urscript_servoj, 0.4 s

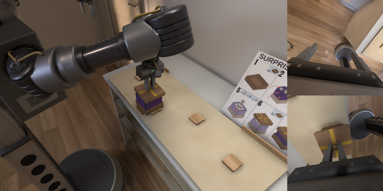R joints 111 44 -119 120 -67 11 -96, 448 -286 138, -6 8 -100, -98 18 7, 17. L joints 132 35 -135 85 -75 35 131, 565 386 296, 0 0 -100, 0 -100 0, 110. Torso joints 736. Camera 27 -799 693, 44 59 -67, 74 -66 -10
servoj([1.9458, 0.7631, -2.0758, 2.0867, -1.1712, 0.1961, -1.6716]) # right
rq_move(216) # right
servoj([2.2953, 0.6025, -2.3559, 1.4777, -1.3102, 0.6044, 2.2914]) # left
rq_move(0) # left
set_torso([0.736])

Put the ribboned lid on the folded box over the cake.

servoj([1.9292, 0.7464, -2.0754, 2.1129, -1.1675, 0.1543, -1.6325]) # right
rq_move(235) # right
